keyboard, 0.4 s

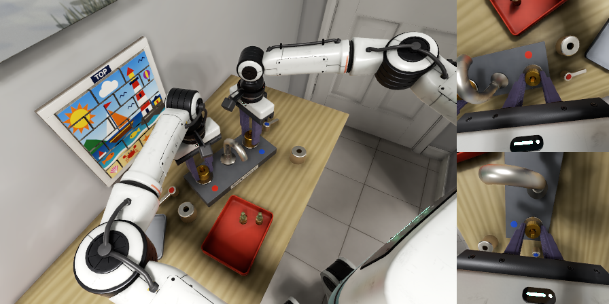R 32 600 497, 0 100 0, -62 0 78, 37. L -112 600 374, 0 100 0, -80 0 -60, 36. Base. Camera 660, -5 81 59, 100 6 0

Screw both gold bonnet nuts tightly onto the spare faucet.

R> e14 z10 L> e13 z11
